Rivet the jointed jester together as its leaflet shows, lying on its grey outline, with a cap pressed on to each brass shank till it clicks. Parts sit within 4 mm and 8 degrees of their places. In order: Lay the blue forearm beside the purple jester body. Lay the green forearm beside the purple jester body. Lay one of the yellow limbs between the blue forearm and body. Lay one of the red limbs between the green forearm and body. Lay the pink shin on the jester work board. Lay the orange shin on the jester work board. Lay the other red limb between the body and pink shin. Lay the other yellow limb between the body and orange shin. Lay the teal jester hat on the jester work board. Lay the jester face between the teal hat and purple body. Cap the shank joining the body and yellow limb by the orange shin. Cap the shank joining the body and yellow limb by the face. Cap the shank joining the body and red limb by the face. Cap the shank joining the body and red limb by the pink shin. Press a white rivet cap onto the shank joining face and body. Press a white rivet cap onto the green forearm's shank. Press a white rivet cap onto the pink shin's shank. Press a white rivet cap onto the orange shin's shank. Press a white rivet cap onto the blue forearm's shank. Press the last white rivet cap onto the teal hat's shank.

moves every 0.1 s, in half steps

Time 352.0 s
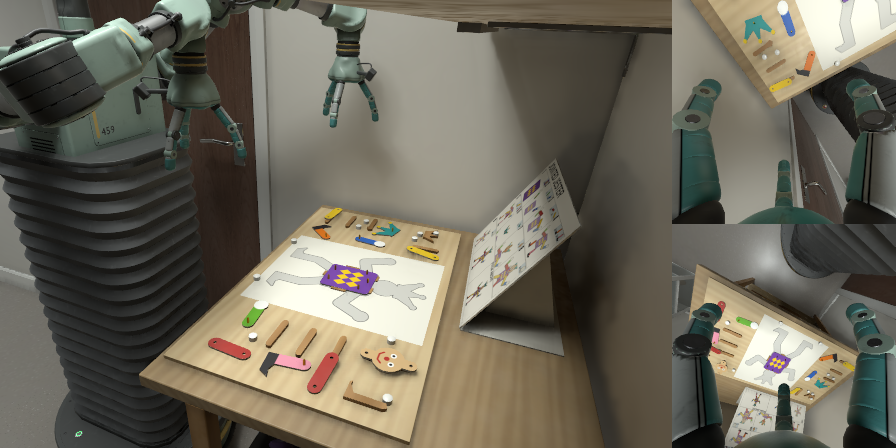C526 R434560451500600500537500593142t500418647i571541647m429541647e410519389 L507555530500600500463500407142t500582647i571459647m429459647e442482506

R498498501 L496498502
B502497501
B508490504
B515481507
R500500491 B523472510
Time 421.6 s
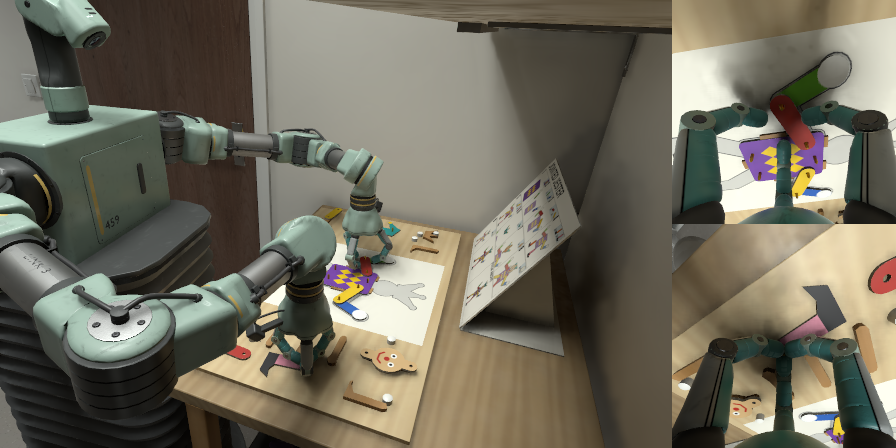C526 R491633386500600500485500599002t500491632i508505633m492504633e450573328 L520631471505600500600495502040t500529633i524486633m476486632e480578530

Rt500506495i492495493m508495493 L498494501
Rt500505496 L496476502t500499500
R498492501t500505497 L493458508
R497478504 L478448528
R496460511m508496495 L462450556501498502500
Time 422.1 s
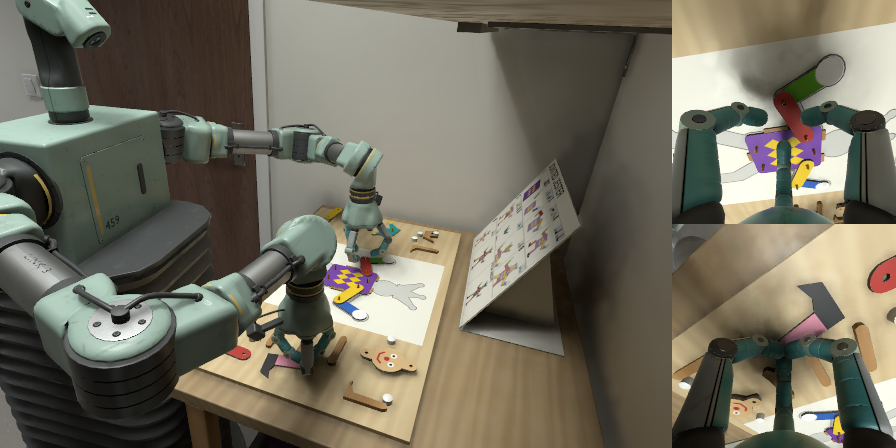C526 R491632386500600500485500599000t500492632i507504632m493504631e451573328 L519626472505600500600495502040t500528633i525486633m476486633e479574532

R493450537 L443462585
R489448570500502500500 L431476606500496504500
R486458602500504500500 L425490613500496504500
R483468623500506500500 L426500610500496504500
R483480632500506500500 L434508595500496504500
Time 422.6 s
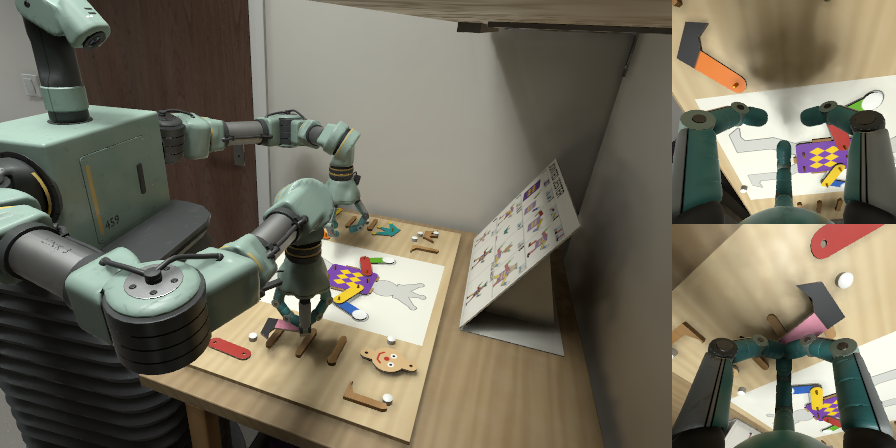C526 R489623402500600500487500599000t500492632i507504632m493504632e457568339 L505622494503600500600497504040t500528633i525486633m476486633e464570552

R482488635500506500500 L446514579500496504500
R482496635500506500500 L461520554500496504500
R481500633502506499500 L476522533502498504500
R481504633502506499500 L487518515
R481510628502508499500
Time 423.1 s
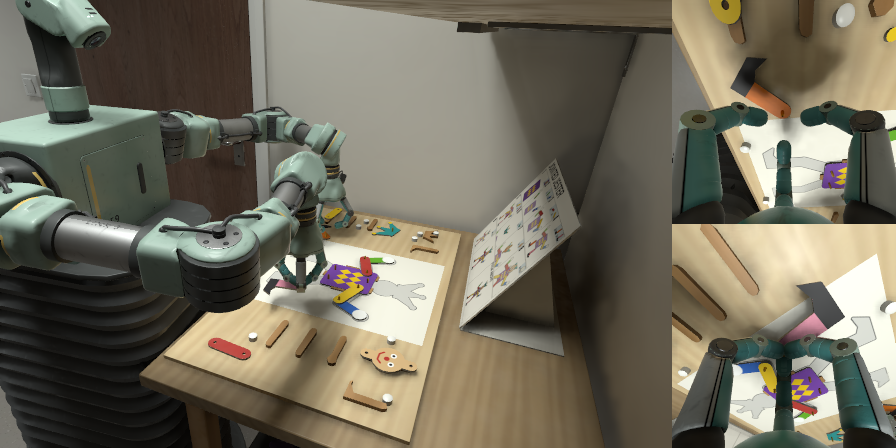C526 R486622432500600500492500600000t500492632i507504632m493504632e466569364 L498626506500600500600500506040t500528633i525486633m476486633e453570561

R483516614500508500500 L496500502
R485524594 L497496499
R489528565502504499500
R492530539502504499500
R497520517
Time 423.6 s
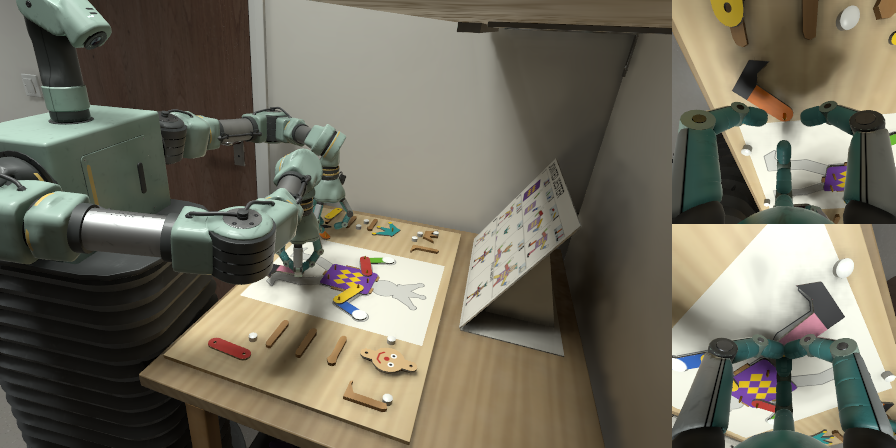C526 R483627451500600500496500600000t500492632i507504632m493504632e467573383 L497627506500600500600500506040t500528633i525486633m476486633e453570561

hold
hold
R497498499
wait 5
R502500495501510502500 L497502499t500491500i492504500m507504500
R506502493500516504500 L496506497t500498499i498501499m502501499
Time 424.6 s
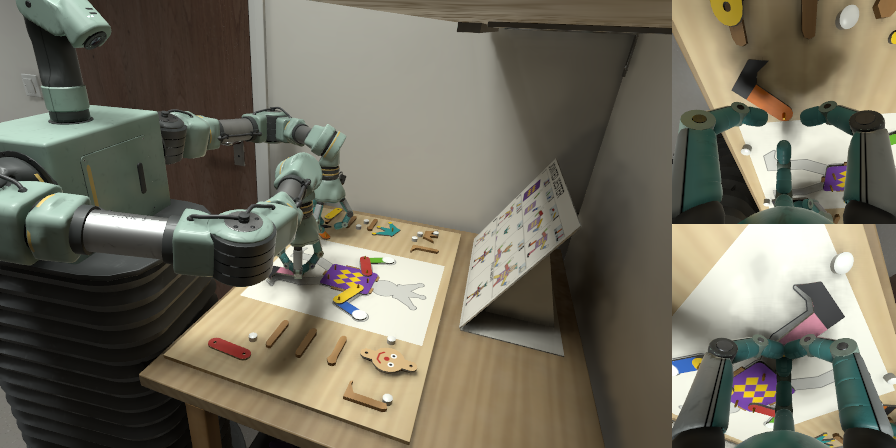C526 R483629452500600500498500600000t500492632i507504632m493504632e467574383 L497627506500600500600500506038t500527633i523487633m477486633e453570561

R506508493500516504500 L498510496500498500500t500497498i495503497m505503498
R501512497 L498512496t500497500i495503500m504503500
R497514499 L496516497t500497501i496502501m503502501
R497514499 L497520499t500497501m503502501
R497508499 L497518499t500496500i497501500m504502500
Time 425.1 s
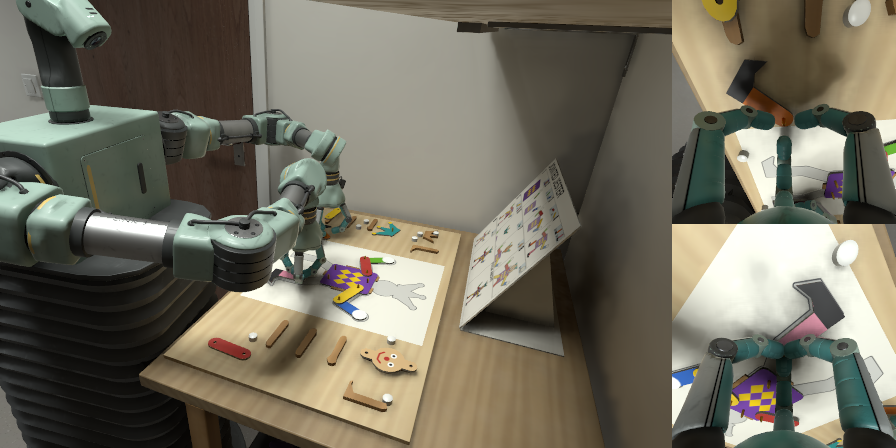C526 R484632451498600500505500600000t500492632i507504632m493504632e467577383 L497631506500600500600500507025t500521633i517490633m482490633e453572561

L497514499
Lt500499498i496502498m503502498
L496502497t500498500i499501500m501500500
Lt500498499i497502498m503502498
Lt500496498i495503497m506503497
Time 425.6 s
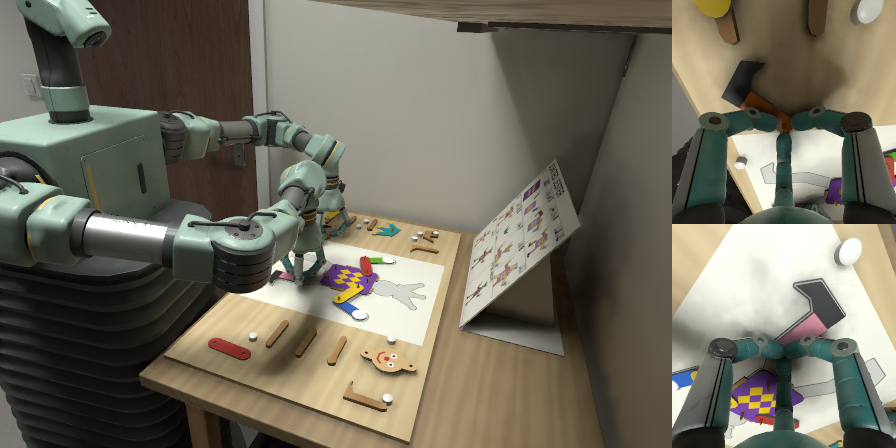C526 R484633451498600500505500600000t500492632i507504632m493504632e467577384 L497633506500600500600500507017t500517632i514492632m486492632e453573561

Lt500500501i501500501m499500501
Rt500504497i494497496m506497496 Lt500497501i499501502m501501502
Rt500501499i498499499m502499499 Lt500497501i498501502m502501502
Rt500499500i501500500m499500500 Lt500495500
Rt500498500i502501500m498501500 Lt500495500i496502500m504502500
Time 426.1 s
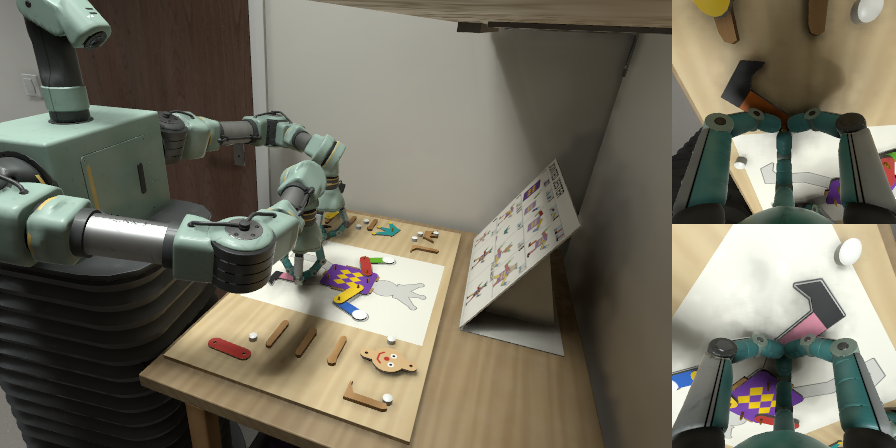C526 R484633452498600500505500600002t500491632i508504632m493504632e467577384 L497633506500600500600500507008t500513632i510494632m490494632e453573561

Rt500497500i503502500m497502500 Lt500496500i496503500m504502500
Rt500496500i504502500m496502500 Lt500496500i496503500m504502500
Rt500488500i510506500m490506500 Lt500501500i500501500m504502500
Rt500481501i517510500m483510500 Lt500498498i497502497m503502497
Rt500483502 Lt500496496i494503494m506503494
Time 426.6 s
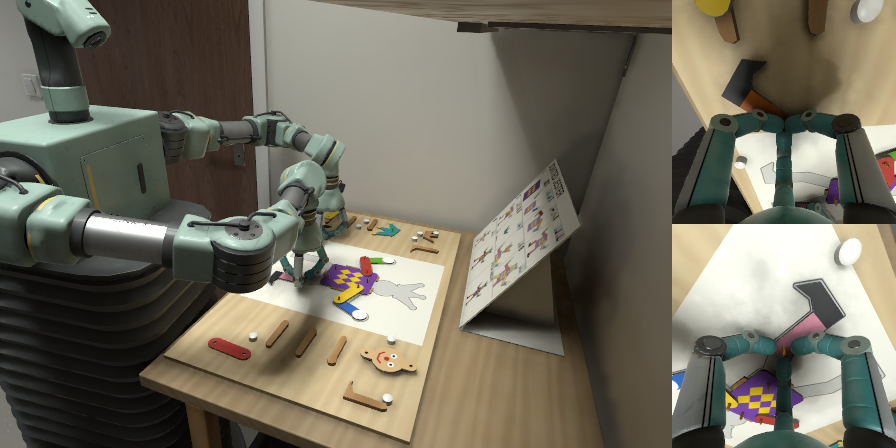C526 R484633451498600500505500600025t500478632i518510632m483510632e467577384 L497633506500600500600500507002t500510633i508496633m493496633e453573561

Li493503495m505503495
Rm495503501
Rt500499500 Lt500496498
R496494497t500500499
R496478497 L497494499
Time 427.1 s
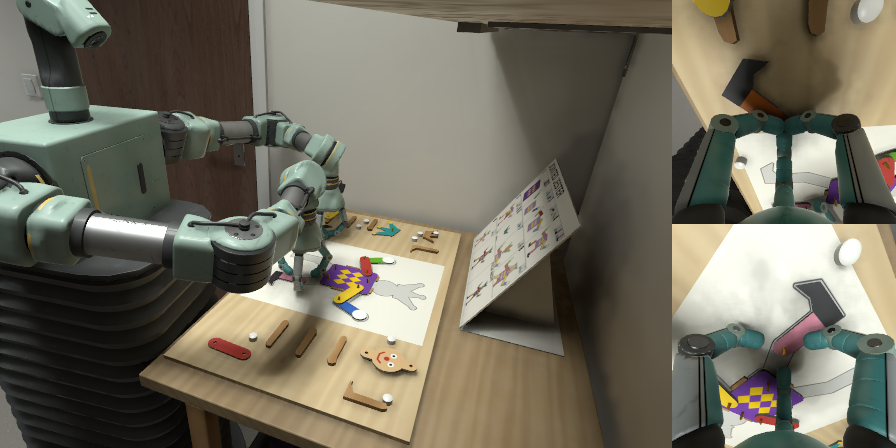C526 R484632451498600500505500600047t500468633i527516632m472516633e467577383 L497633506500600500600500507001t500509632i507496632m493497632e453573561

R494458492499496498500t500500499 L497492499
R487448477499480498500 L499480498
R478450459500458500500 L497466495500498500500
R469460439500430500500 L494452478500488500500
R463470427500410500500 L492446455500474500500
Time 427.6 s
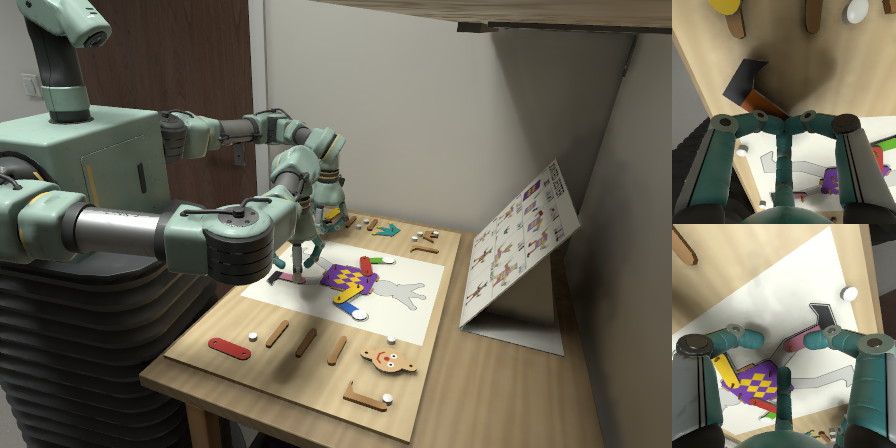C526 R481623444499600500477500597048t500468633i527516632m472516633e467569377 L497627504500600500599500511001t500509632i507496632m493496632e454571560

R456480417500396500500 L487454426500458500500
R454486411500392500500e488472410 L485468403500444500500
R450490404500390500500 L483486393500436500500
R448494401500390500500 L484500397501434502500t500495497i493504495m506503496
R445496398500390500500 L485516412501436502500i493505494m507504495
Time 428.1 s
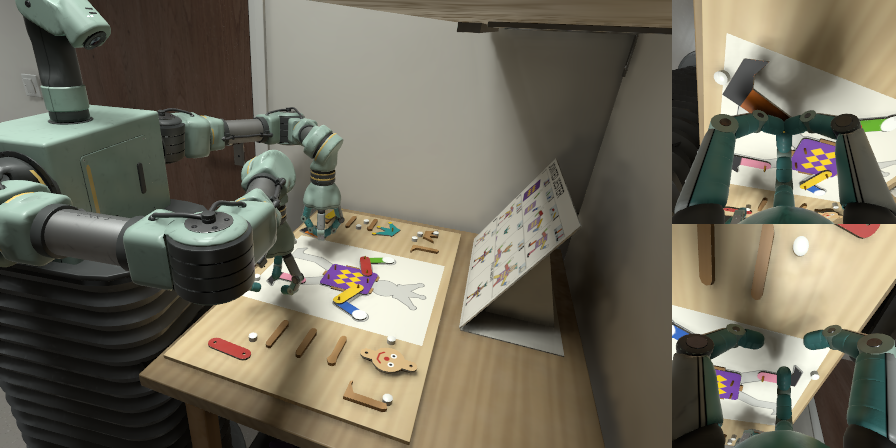C526 R471621424500600499413501549048t500468633i527516632m472516633e465562357 L495623484500600500586500551000t500509632i507496632m493496632e466568550

R446498400500390500500 L487528431498442501500i492505494
R448500405500390500500 L490534456500456500500
R454502411500390500500 L493532477500472500500i494504495m506503496
R457504419498390501500 L496520491500486500500t500497498i495503496m504502497
R460508426500392500500
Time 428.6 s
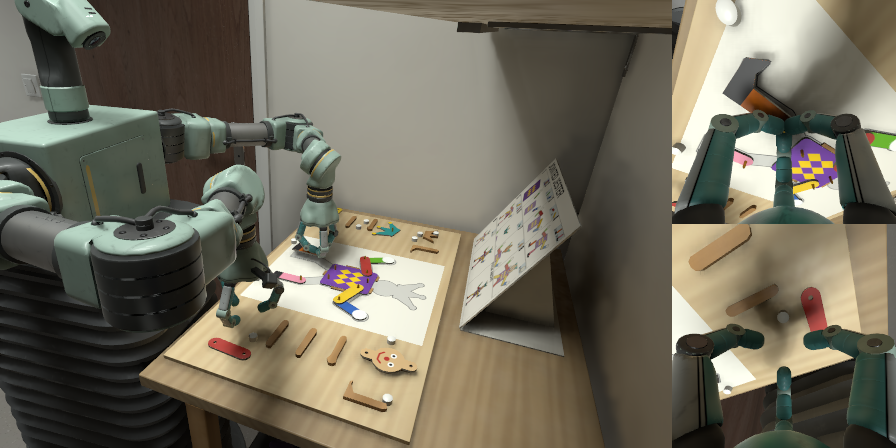C526 R461622404501600500405501469048t500468633i527516632m472516633e456555337 L493630476500600500570500572000t500509632i507496632m493496632e472570543

R466510437500394500500
R470512446500400500500
R478512457500412500500
R483514468498426501500
R488514479498444501500
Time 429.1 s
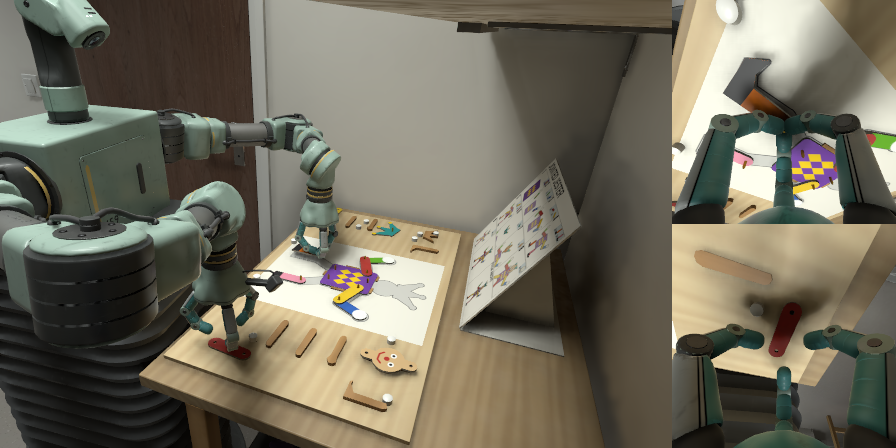C526 R456625394501600500446501416048t500468633i527516632m472516633e449551326 L493630476500600500569500572000t500509632i507496632m493496631e472571543

R491514486500462500500
R495508494500478500500
hold
hold
hold
hold
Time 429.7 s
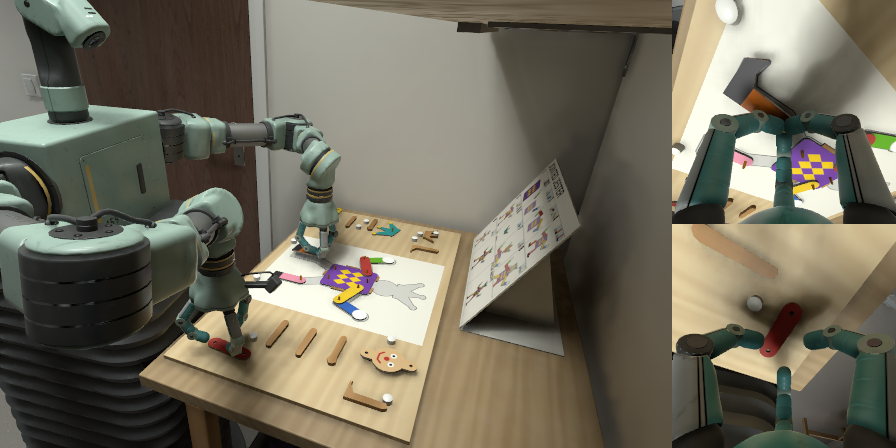C526 R455627393500600500458500409048t500468633i527516632m472516633e448551325 L493630476500600500569500572000t500509632i507496632m493496631e472571543

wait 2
R500510500501502502500 L498504496500490500500
R500522500 L498510496502482499500
R500532500 L498514496503484501500
R499530498 L499514498
R497524499
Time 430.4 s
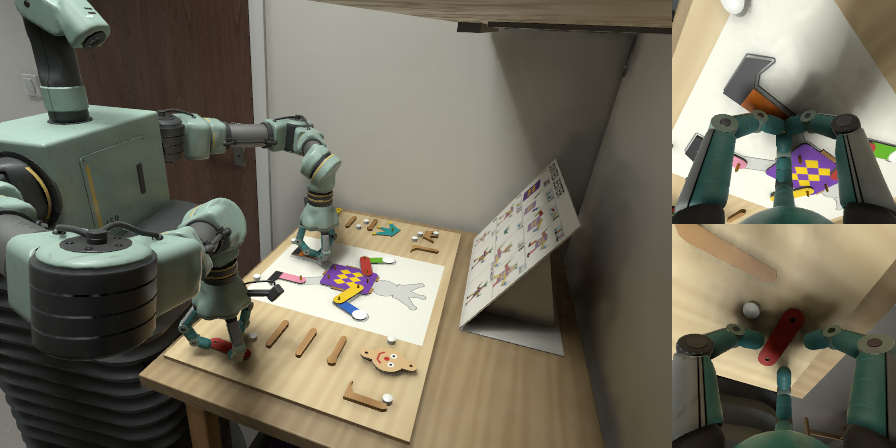C526 R456631393499600500457500410048t500468633i527516632m472516633e449554326 L493632476499600501563500577000t500509632i507496632m493496631e473571542

R497516499
L497498499
hold
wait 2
L496496500
hold
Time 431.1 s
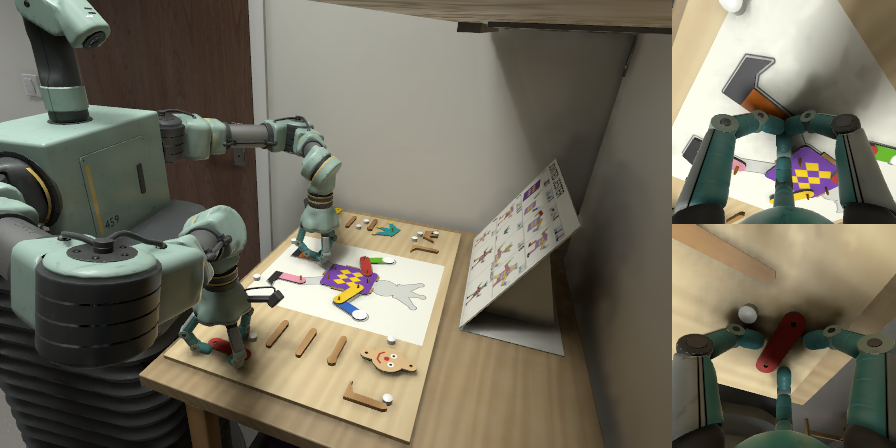C526 R456634393500600500457500410048t500468633i527516632m472516633e449556326 L493633476499600501563500577000t500509632i507496632m493496631e473572542

L496498502
L496498502
hold
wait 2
Rt500504500i496498501m504498500 Lt500498499i497502498m502502499
Lt500500501i499500500m501500500
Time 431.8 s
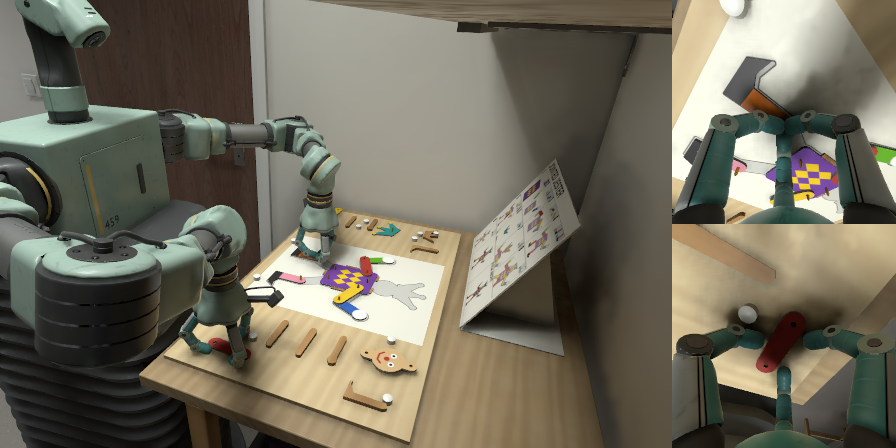C526 R456634393500600500457500410046t500469633i527515632m473516633e449556326 L493633476499600501563500577001t500509632i507496632m493496632e472572543

Ri496498500m505497500 Lt500502500i501499500m499499500
Rt500505500i495497500m505497500 Lt500503500i502499500m498498500
Rt500506500i495497500m505497500 Lt500504499i503498499m497498499
Rm505497500 Lt500508500i508496500m492496500
Rt500501500i495497500m505497500 Lt500515501i514492500m486492500
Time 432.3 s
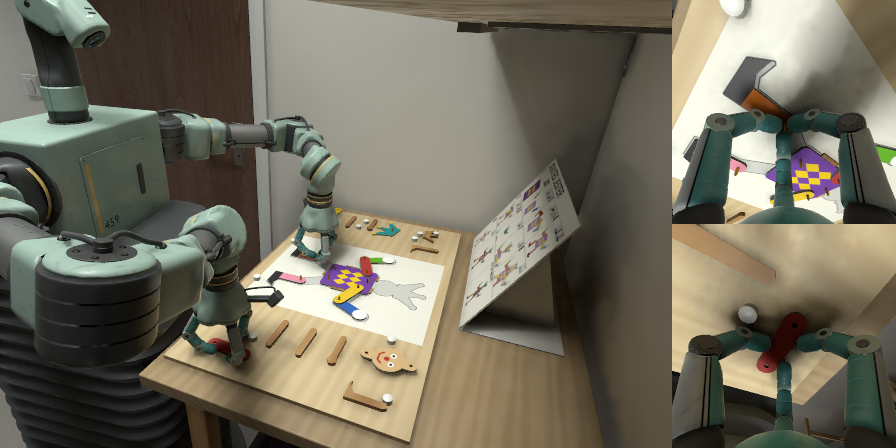C526 R456634393500600500457500410032t500476633i520512633m480512633e449556326 L493633476499600501563500577010t500514632i511494632m489494632e472572543

Rt500498499m500499499 Lt500518501i516490501m483490501
Ri495496499
Rt500501499i498498498m502498498 Li507496500
Rt500504499i497498497m506497498
Rm506497498
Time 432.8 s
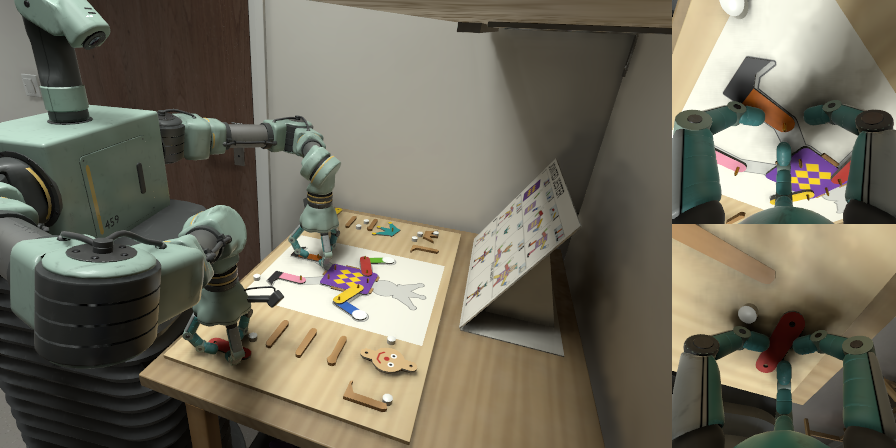C526 R456634393500600500457500410028t500474632i516510632m482511632e449556326 L493633476499600501563500577047t500532633i527484632m473484633e472572543

Rt500505499
Ri499497499m501496499
L498486501
R497498499t500504498 L499466503
R498488501 L501450521499508498500
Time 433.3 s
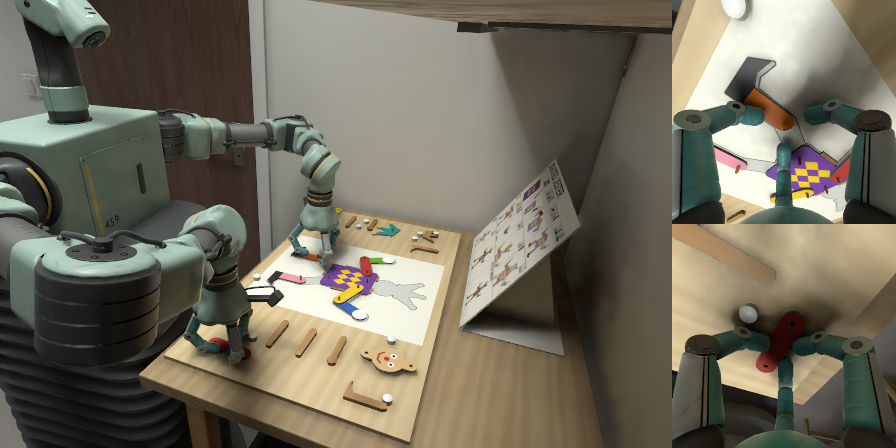C526 R456633393500600500457500410026t500475633i515511632m485511632e449556326 L493631477499600501563500577048t500532633i527484632m473484633e472571543

R499470503 L503446549499524498500
R509454518500496500500 L507454585500544500500
R525444543500490500500 L508464616500562500500
R543448572500482500500i501497500m500496499 L513476635500572500500
R560458598500474500500i499497499m502497498 L515486643500572500500
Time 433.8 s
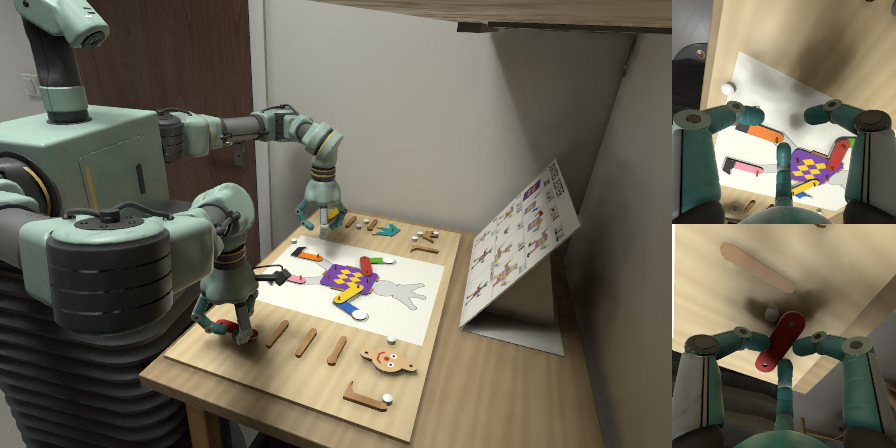C526 R460625399500600500462500408026t500474633i515510632m484510632e452550332 L495622495500600500585500553048t500532633i527484632m473484633e460567556

R568472611500470500500 L516494645500570500500
R573482616500472500500 L514496646500570500500
R572490614501472497500 L514500642501574497500
R572494614501472497500 L511502636501580497500
R570500615501472497500 L511506621501580497500
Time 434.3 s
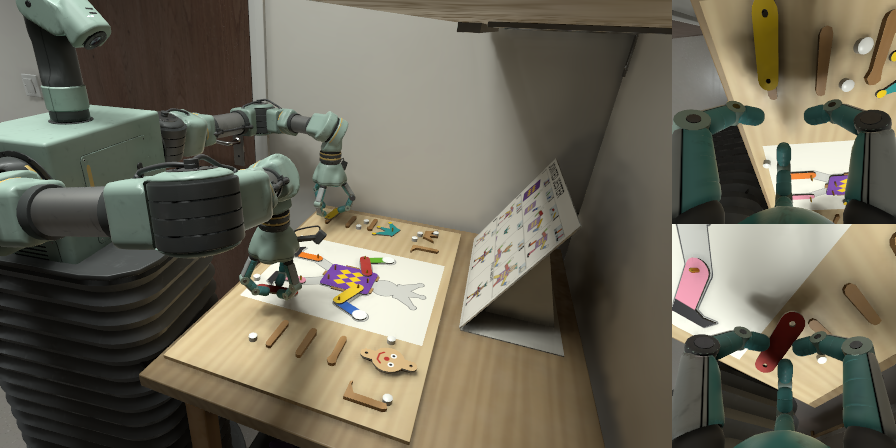C526 R476621424499600500483500402026t500474633i515510632m485511632e463547357 L499622526500600500600500500048t500532633i527484632m473484633e442566568

R569504613502470499500 L508508600502576499500
R565508604502468499500 L507512574502564499500
R558512590501468497500 L504512545500550500500
R545516572501470497500 L500510524500534500500
R530522550501476497500
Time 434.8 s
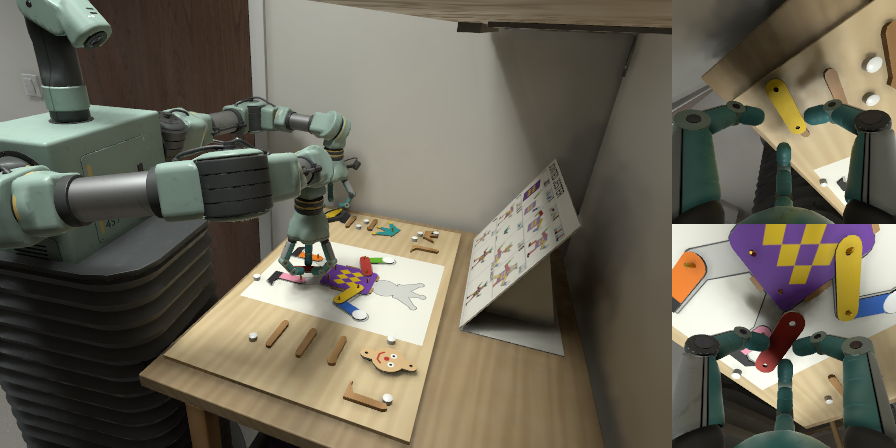C526 R490624447499600500506500400026t500474633i515510632m485511632e467549382 L501625542499600499590500457048t500532633i527484632m473484633e436565571

R516520528502484499500
R506512513501492497500
hold
R499498498501498497500
hold
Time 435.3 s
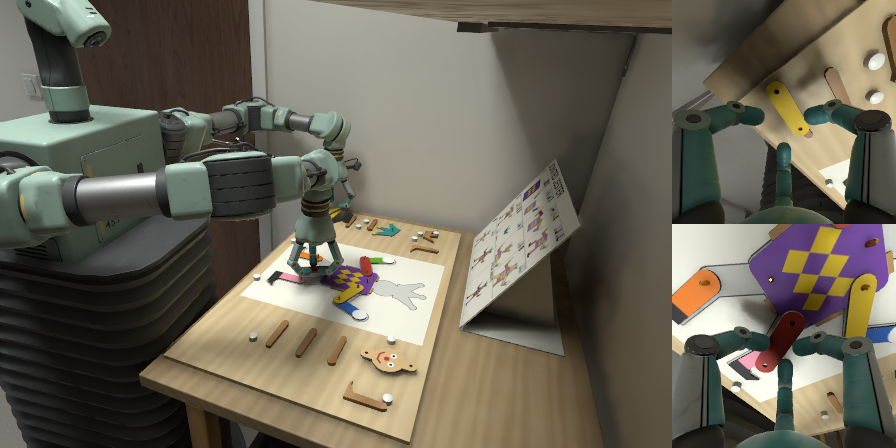C526 R492627451500600500513500401026t500474633i515510632m485511632e467551386 L501626543500600500589500454048t500532633i527484632m473484633e436565571

hold
hold
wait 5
R499502498 L498506496
R501506497 L498516496501502497500
R501508497 L498524496
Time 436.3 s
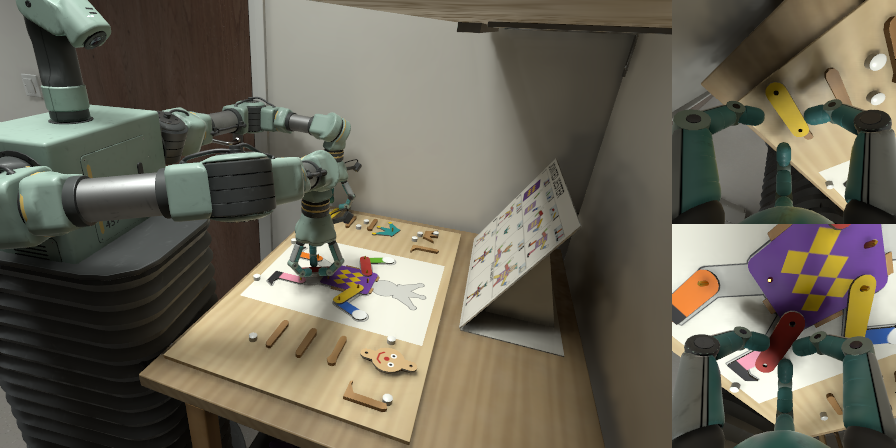C526 R493627451501600500514500401026t500474633i515510632m485511632e467552386 L501627543500600500589500454048t500532633i527484632m473484633e436566571

R499508498 L496526497502500499500
R496506497 L496520497
R496506497 L497514499
R496506497 L497506499
R497506499
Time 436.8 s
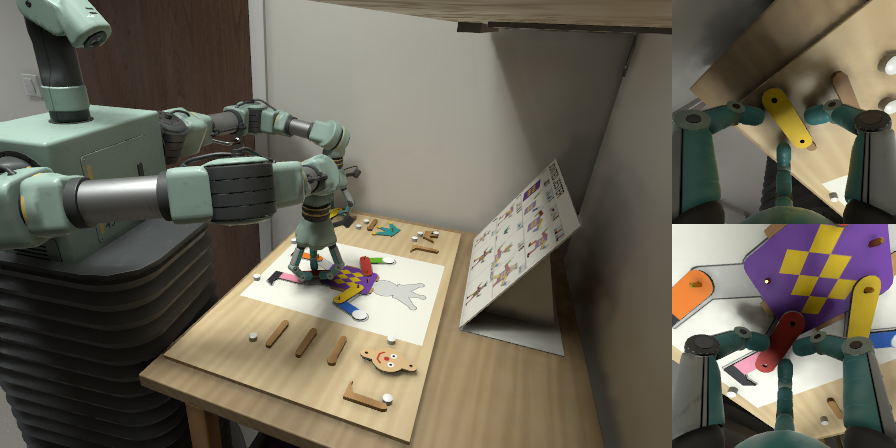C526 R493629450501600500514500401026t500474633i515510632m485511632e467553386 L501632543500600500589500454048t500532633i527484632m473484633e436567571

R497506499
R497506499
hold
R497500499
hold
hold
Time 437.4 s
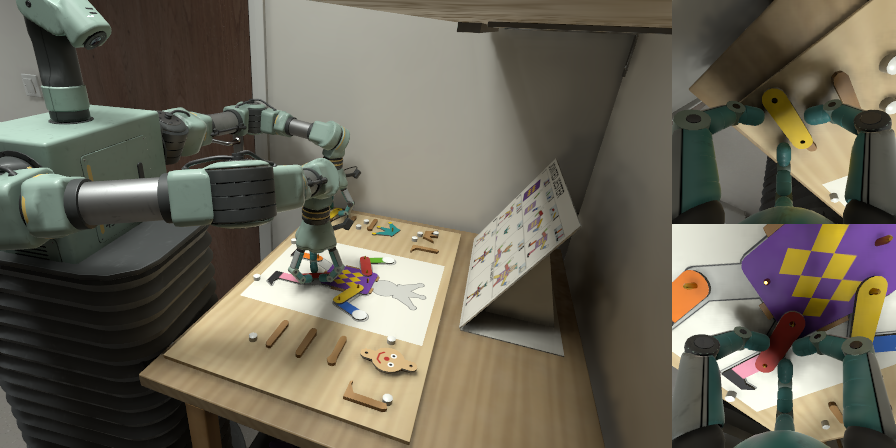C526 R493631450501600500514500401026t500474633i515510632m485511632e467554386 L501632543500600500589500454048t500532633i527484632m473484633e436567571

Rt500502499i499499499m501498500 Lt500495500i496502500m504503500
Rt500501500i499500500m501500500
Rt500498500i501501500m499501500 Li496502500m504503500
Rt500497500i503501500m497502500 Lt500494500i496502500m504502500
Rt500495500i507503500m493503500 Lt500494500i496502500m504502500
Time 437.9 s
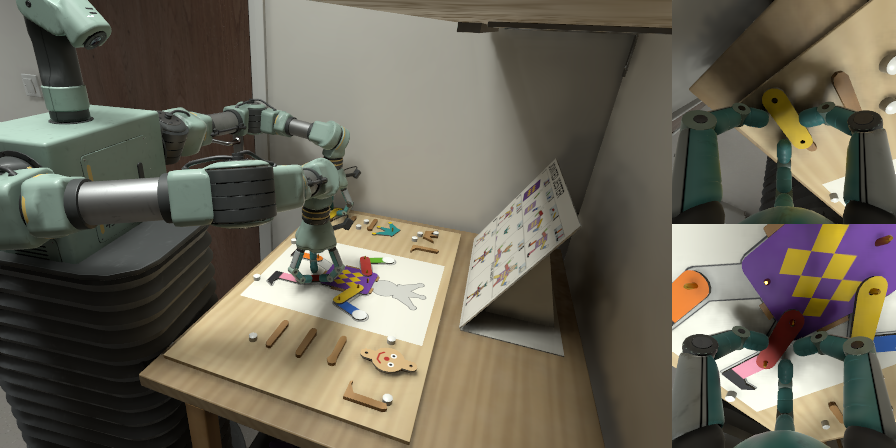C526 R493631450501600500514500401029t500472633i516511632m483512632e467554386 L501632543500600500589500454035t500525633i522487632m478487633e436566571

Rt500498500i508503501m492503501 Li496502500m504502500
Ri507503501 Lt500502500i496503500m501500500
Li496503500
Rm498501500 Li496504500m499500500
Rt500501499i501500500 Lt500498499i499501499m502502499
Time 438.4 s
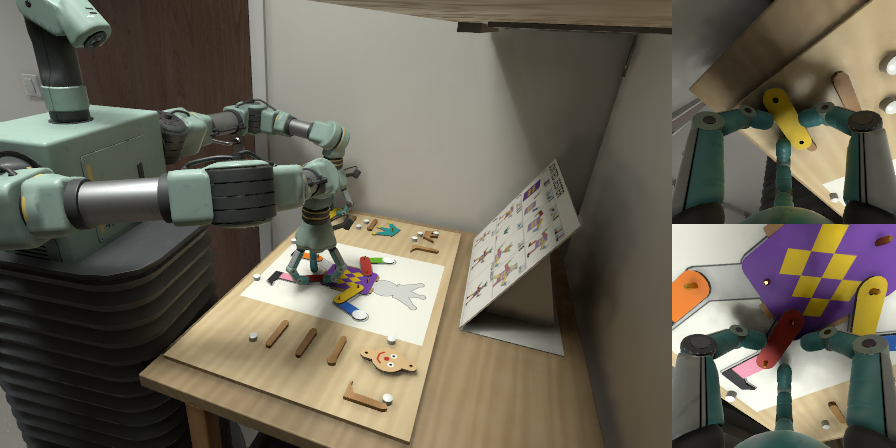C526 R493631450501600500514500401041t500471633i524515632m476514633e467554386 L501632543500600500589500454031t500526633i518489633m479487633e436566571

Rm499500500 Lt500495498i497502497m505504497
Rt500501500
Lm504503498
Li499503499
R496486497
R497468495 L499496498m500503500
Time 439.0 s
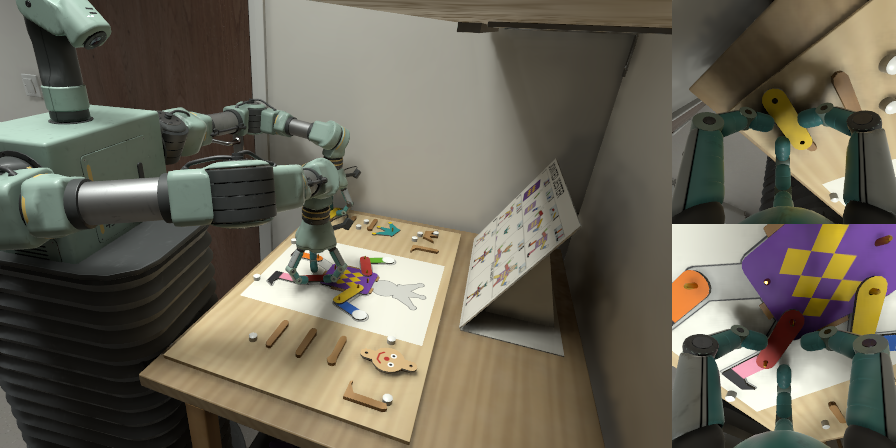C526 R493631450501600500514500401040t500472633i524514632m476514633e467554386 L501632543500600500589500454027t500525633i516489631m483488631e436566571

R501450479 L498486496
R506446453 L497470495
R512450419 L495458476500494500500
R517460390 L494452450500482500500i499503499m502502499
R521470373 L493456415500468500500
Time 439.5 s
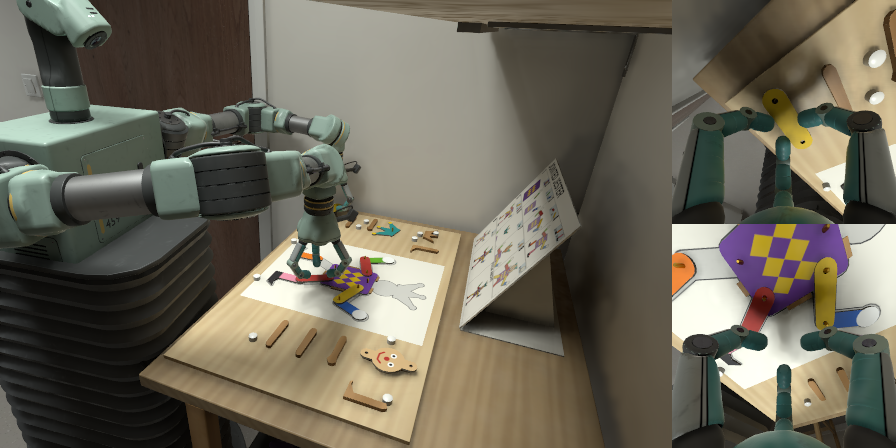C526 R495621439501600500514500401040t500472633i524514632m476514633e466546375 L500626539500600500590500457027t500525633i516489631m483489632e437566570

R523482363 L493466393500454500500
R524488360 L493476377500448500500
R524492360 L490484372498446501500
R524494360 L489490370498448501500
R523496361 L488494368498452501500e583502443
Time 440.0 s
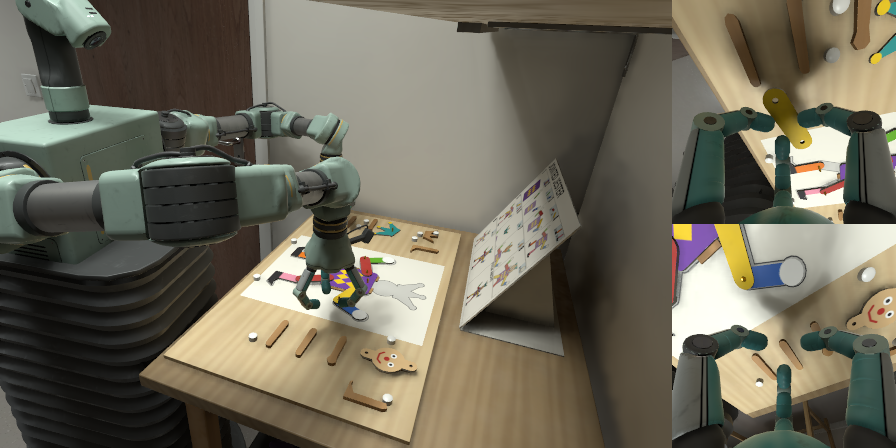C526 R501618409501600501514500401040t500472633i524514632m476514633e461543352 L499622514500600500600500492026t500525633i516489631m484489632e449568564

R523496361 L490496367500452500500
R524498360 L490498367500450500500
R523498363 L491500369500446500500
R522498370 L491506374498442501500
R519498382 L490510385498440501500
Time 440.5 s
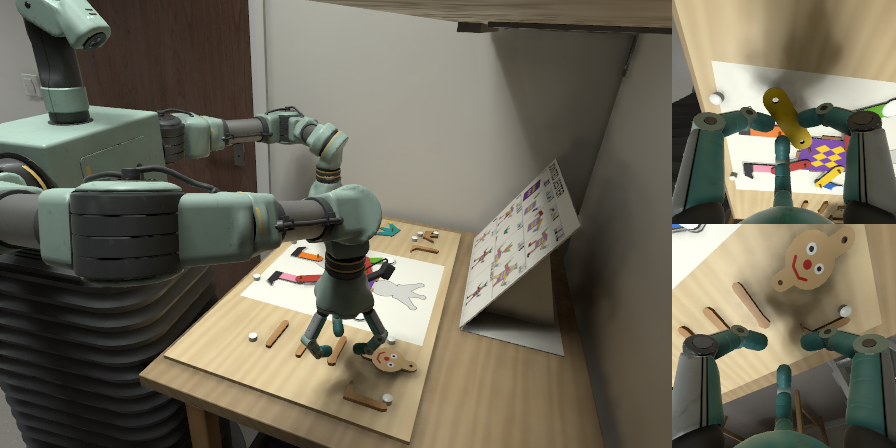C526 R507618379500600501514501401040t500472633i524514632m476514633e453544335 L498622485500600500595500531026t500525633i516489631m484489632e468568549

R516498397 L491514402498440501500
R512498419 L493518424498448501500m500503499
R508496438 L495524447500458500500
R505496460 L495522471500472500500
L496512486499484498500
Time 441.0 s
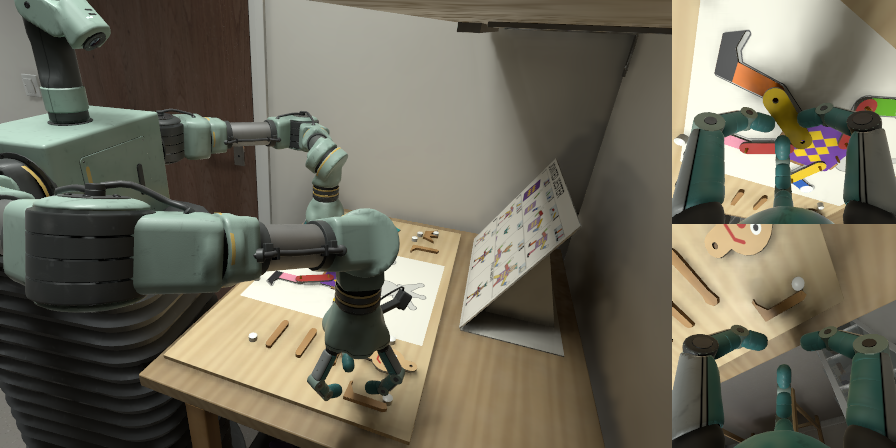C526 R510618361500600501514500401040t500472633i524514632m476514633e449544328 L497627469500600500578500563026t500525633i515489631m484489631e477568537

R498498492
L497498499
hold
R498498501
hold
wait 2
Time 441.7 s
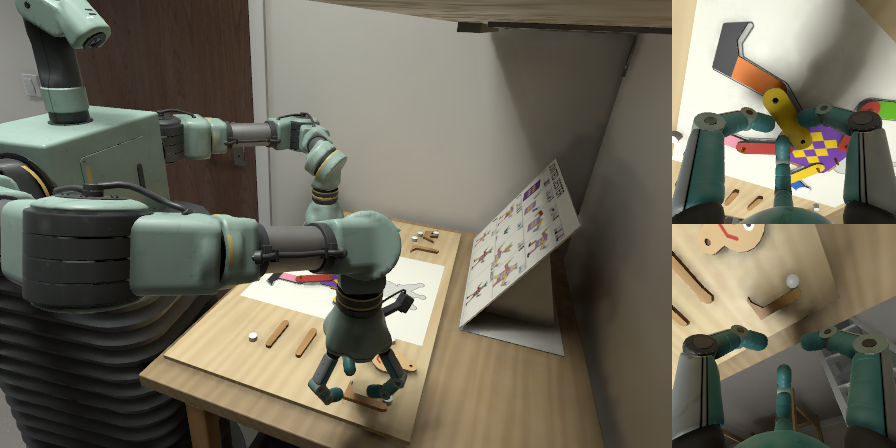C526 R510618361501600500514500401040t500472633i524514632m476514633e449544328 L497628469500600500576500565026t500525633i515489631m484489631e477568537

R498498501
hold
R498498501
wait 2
Lm499503499
hold
Lm501502499
hold
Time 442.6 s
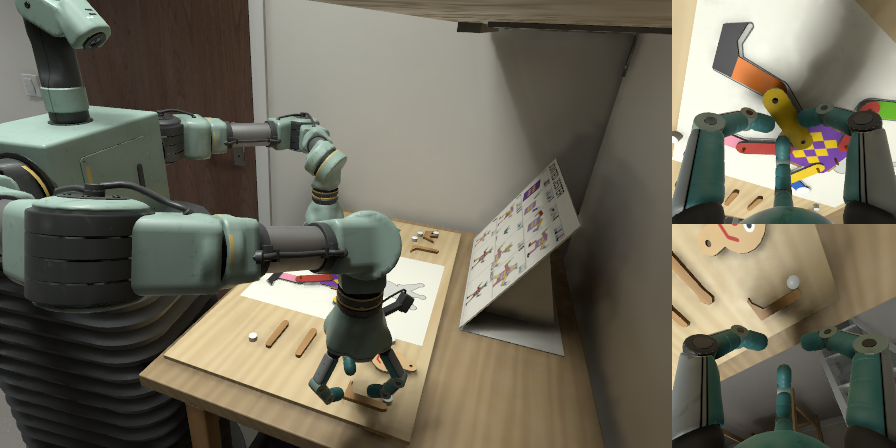C526 R510619361501600500514500401040t500472633i524514632m476514633e449544328 L497628469500600500576500565026t500525633i515489631m484489631e477568537

hold
L498500501505500497500
L500502500508498494500
L500504500
L497504499
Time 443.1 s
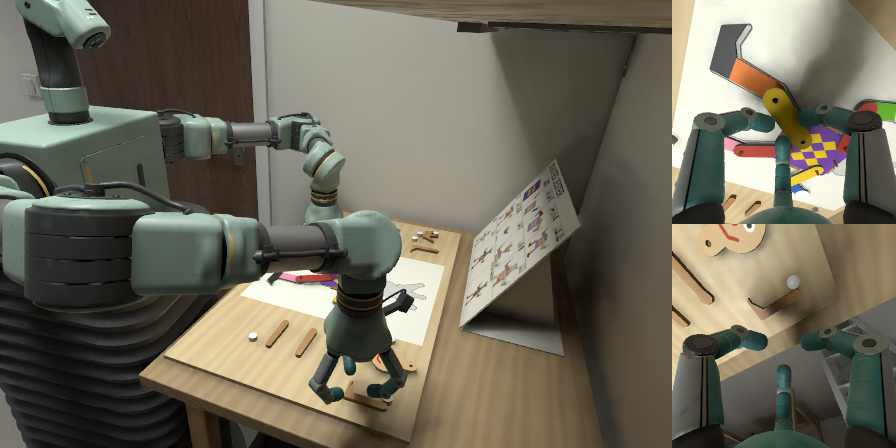C526 R510618361501600500514500401040t500472633i524514632m476514633e449544328 L497628469503600503576496565026t500525633i515489631m484489631e478568535

L497506499
L497506499
L497506499
L497506499
L497506499
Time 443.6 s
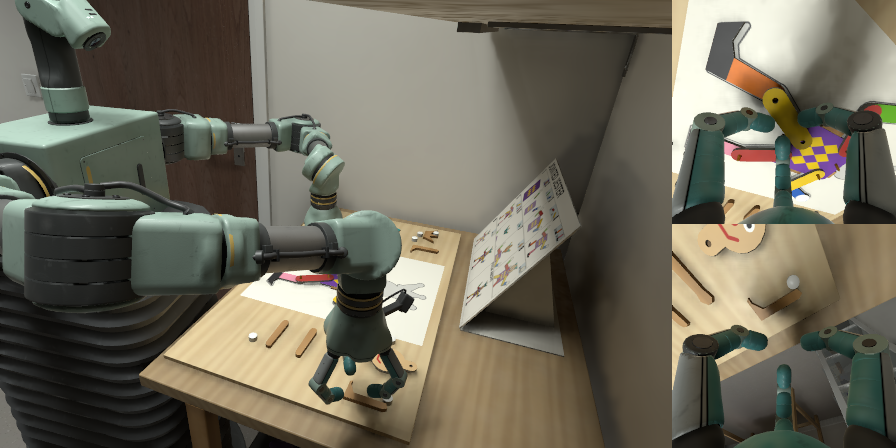C526 R510618361501600500514500401040t500472633i524514632m476514633e449544328 L497630469503600503576496565026t500525633i515489631m484489631e478569535

L498506501
L498504501
hold
hold
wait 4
L496498502
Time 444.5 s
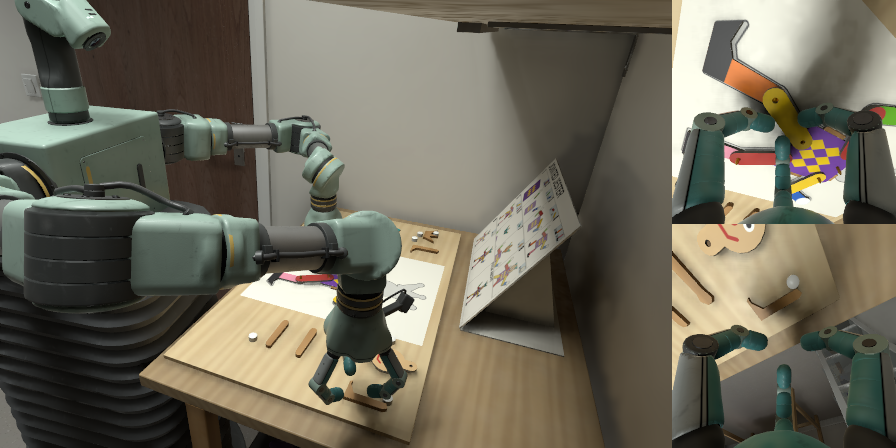C526 R510619361501600500514500401040t500472633i524514632m476514633e449544328 L497631469503600503576496565026t500525633i515489631m484489631e478570535

hold
hold
Lt500498499i500501500m500501500
L498496501t500501500i501500500m500501500
L498494501t500502500i502499500m499499500
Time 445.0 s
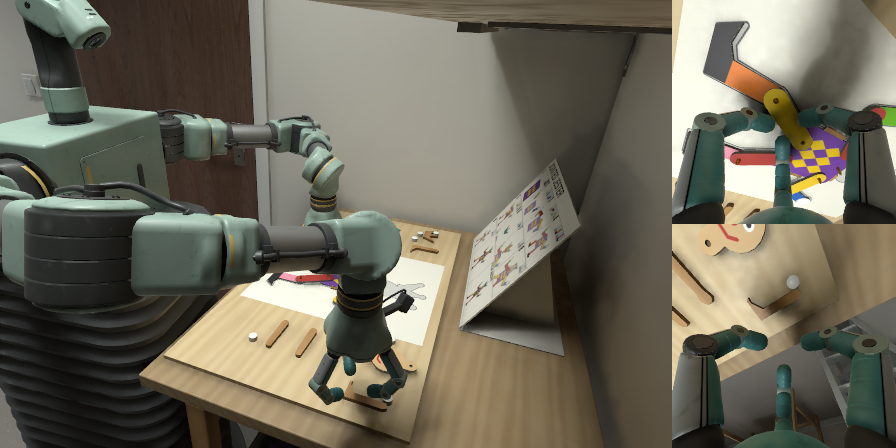C526 R510619361501600500514500401040t500472633i524514632m476514633e449544328 L497631469503600503576496565026t500526633i515489631m484489631e478570535

L498490501t500503500i503498500m497498500
L497478499t500504500i504497500m496498500
L497464499i507497501m494497501
L497448499t500501499m494498501
L497442499498500501500i505499501
